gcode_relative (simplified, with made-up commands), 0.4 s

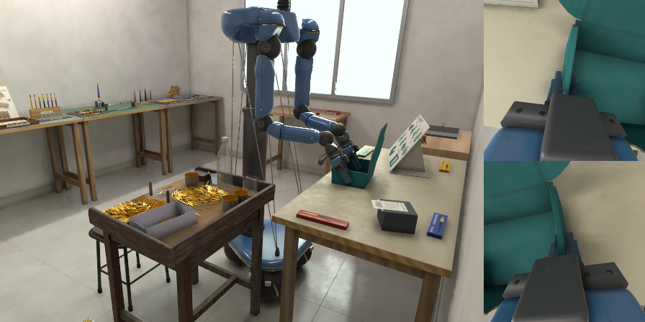R 499 -149 33, 57 4 -82, 7 -100 0, 13. L 482 86 33, 58 4 -82, 7 -100 0, 14. Base. Camera 908 -1680 596, -53 79 -30, 83 56 2

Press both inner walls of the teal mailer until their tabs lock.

T1 G91 G1 X0.0 Y0.0 Z0.0 A0.0 B0.0 C0.0 S8.8
T2 G91 G1 X0.5 Y0.1 Z-10.8 A0.4 B0.0 C0.2 S11.6
